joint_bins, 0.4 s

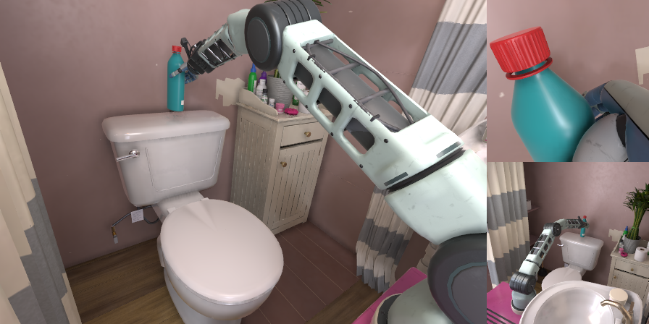R joints -6 56 -19 52 -124 -12 -152, 1270 -75 471, 66 55 -51, 64 -77 0, 49, tips 13 7 105, 18 69 105, 3 69 105, -11 67 102, -24 65 92. Camera 283 314 603, 72 -55 -43, -57 -81 9

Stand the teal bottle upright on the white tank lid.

137 130 153 136 132 144 106 110 128 128 128 128 128 128 128 128 128 128 128 128 128 128 128
